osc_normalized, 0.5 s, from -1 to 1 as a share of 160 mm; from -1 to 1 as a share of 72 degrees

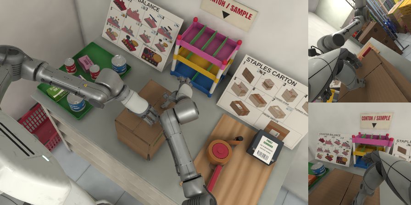R 696 -25 1033, 12 56 -82, 99 -8 9, 104, tips 7 -24 126, 25 126 126, 6 126 126, -11 128 122. L 528 5 1034, 23 -23 -94, 10 97 -21, 42, tips 14 -25 133, 25 -83 135, 7 -84 135, -11 -84 131. Base. Camera 79 -226 2024, 46 21 -86, 50 -86 6

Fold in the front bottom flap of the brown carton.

[-0.002, -0.002, 0.001, 0.000, 0.000, 0.000, -1.00, 0.000, 0.000, 0.000, 0.000, 0.000, 0.000, 0.000, 0.000, 0.000, 0.000, 0.000, 0.000, -0.007, -0.008, -0.018, 0.077, -0.042, 0.009, -0.15, -0.001, 0.038, 0.000, 0.000, 0.000, 0.000, 0.000, 0.000, 0.000, 0.000, 0.000, 0.000, 0.000, 0.000, 0.000]
